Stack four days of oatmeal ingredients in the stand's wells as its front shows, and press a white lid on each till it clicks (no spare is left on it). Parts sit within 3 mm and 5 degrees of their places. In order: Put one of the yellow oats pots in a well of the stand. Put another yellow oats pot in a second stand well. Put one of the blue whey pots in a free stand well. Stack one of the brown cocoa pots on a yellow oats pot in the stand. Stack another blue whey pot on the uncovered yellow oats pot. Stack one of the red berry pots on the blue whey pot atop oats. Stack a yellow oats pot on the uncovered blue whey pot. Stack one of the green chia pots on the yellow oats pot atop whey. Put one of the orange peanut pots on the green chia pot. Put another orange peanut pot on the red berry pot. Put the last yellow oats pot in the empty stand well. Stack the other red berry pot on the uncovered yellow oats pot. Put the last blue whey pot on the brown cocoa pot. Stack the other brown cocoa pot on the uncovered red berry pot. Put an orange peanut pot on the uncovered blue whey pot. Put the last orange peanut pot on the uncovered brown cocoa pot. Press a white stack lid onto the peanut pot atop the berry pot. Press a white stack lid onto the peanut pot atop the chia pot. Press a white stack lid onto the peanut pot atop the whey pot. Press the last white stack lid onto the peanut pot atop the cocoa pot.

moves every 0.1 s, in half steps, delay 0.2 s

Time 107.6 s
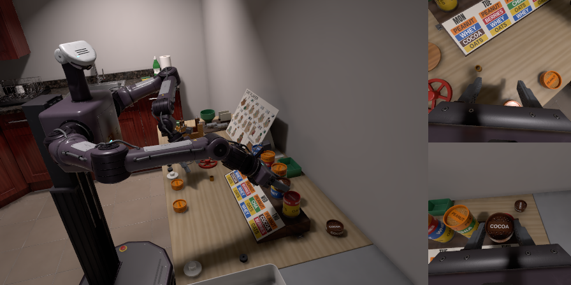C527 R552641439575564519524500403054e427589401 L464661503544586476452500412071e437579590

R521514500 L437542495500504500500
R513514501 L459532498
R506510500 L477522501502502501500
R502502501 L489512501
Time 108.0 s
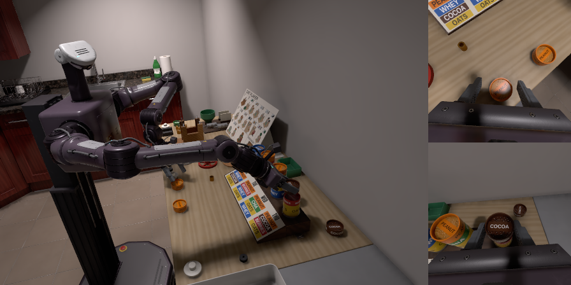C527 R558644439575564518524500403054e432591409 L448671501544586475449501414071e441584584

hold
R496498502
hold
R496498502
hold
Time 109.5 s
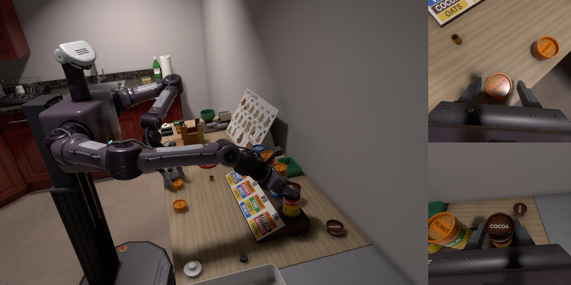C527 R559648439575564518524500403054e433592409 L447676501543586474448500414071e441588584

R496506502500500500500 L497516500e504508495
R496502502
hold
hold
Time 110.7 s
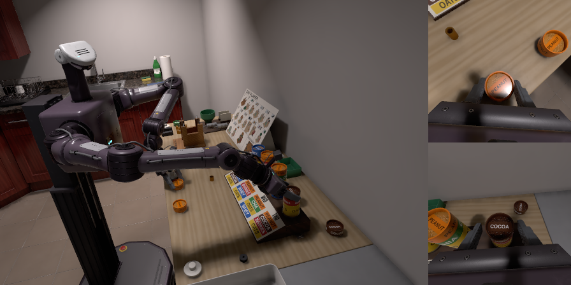C527 R559650439575564519524500403070e433594410 L447680501543586474448500414055e442590584

R495474503 L500476500
R488458505500496500500 L509460502
R479448506500494500500 L520446504
R463460512500488500500 L543444506
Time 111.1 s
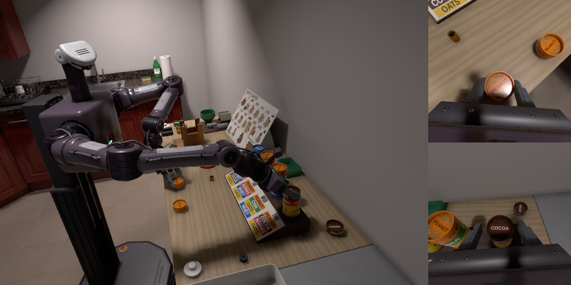C527 R558646439574564519525500403070e433592409 L448677501543587474448500414055e441589584

R443480516499480502500 L568448507
R425500522500472500500 L583450509e482478529
R410512527500466500500 L584452510e484480524
R400518526500464500500 L585450516e486482519
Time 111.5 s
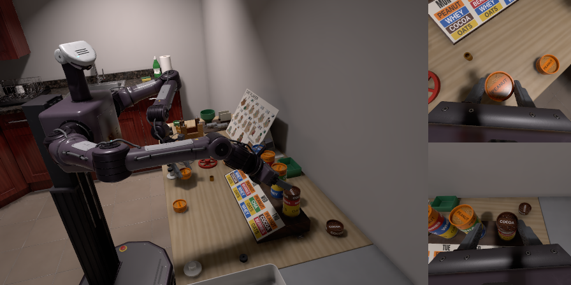C527 R546640442571564530539500408070e425589399 L462664502543587474448500414055e437581591

R397518526500464500500 L583450520
R397520529500464500500e452504461 L583452520
R397520532502462501500 L586454520
R397522529502462501500 L588456519
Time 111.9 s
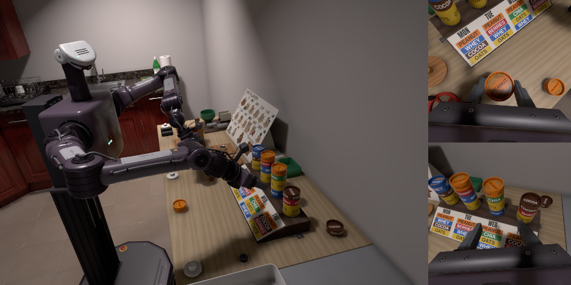C527 R525644448561564547562499421070e412590387 L481653506542587474448500415055e435578594

R397524526499462502500 L587460516
R394528527499462502500 L589458514
R394530527500462500500 L587456516
R397532526500464500500 L585454516
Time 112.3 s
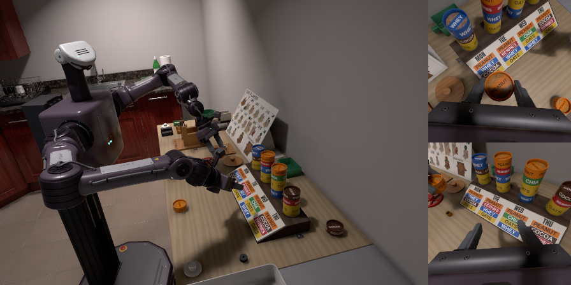C527 R505649453547564561579499439070e404591382 L499645508542587474448500414055e435576593

R398534525500464500500 L585456516
R398536525502462501500e480502490 L585464516
R397538524500462503500 L583474515
R399536523499464502500 L575486515
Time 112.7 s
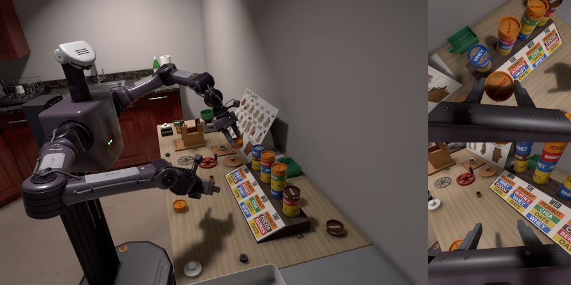C527 R482656459528564571593499463070e395594378 L519636511542587474448500415055e438574585

R401538522500466500500 L563496513
R415538518500472500500 L549506511
R434538514500478500500 L536512508
R460530510500486500500 L523516507
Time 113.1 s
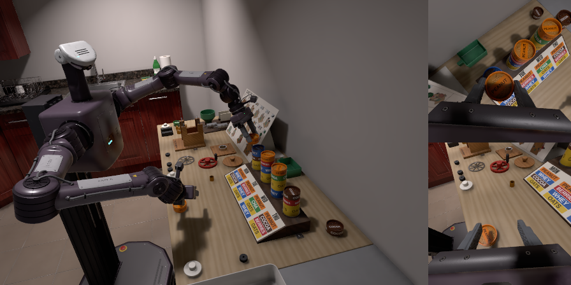C527 R461665464508564576599500489070e390595376 L535634513542587474448499415055e441574573

R479522506 L512514505
R490512505499498502500 L503508505
L497502503
hold
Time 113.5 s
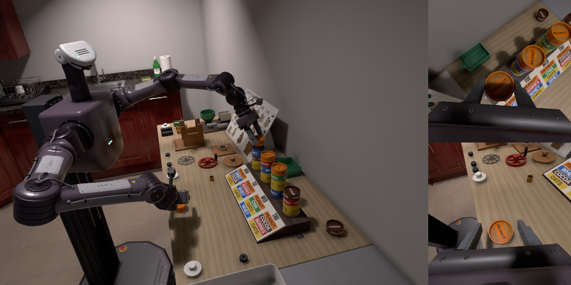C527 R453672465501564577600500498070e389597376 L541637514543587474448500414055e443577566

hold
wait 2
R502498501 L493500502
hold
hold
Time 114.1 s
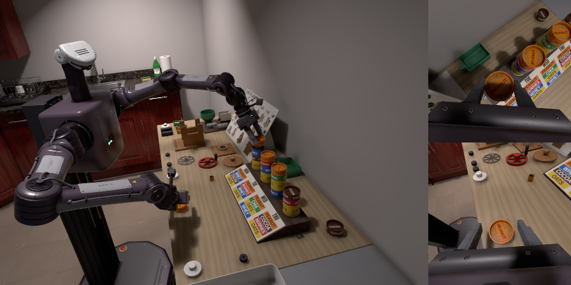C527 R453671465501564576600500498070e390597376 L540637514543587474448500414055e443577567

hold
R497508500501500498500 L497504503
R496520502 L497512503
R497528503 L497516503
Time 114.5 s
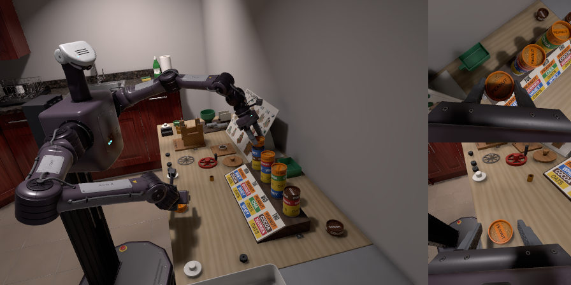C527 R454672465502564577600500498070e390597376 L540638514543587474448500414055e443577567

R499530504 L497516503
R499524502 L496512505
R497516500 L496506505
R496508502 L496502502
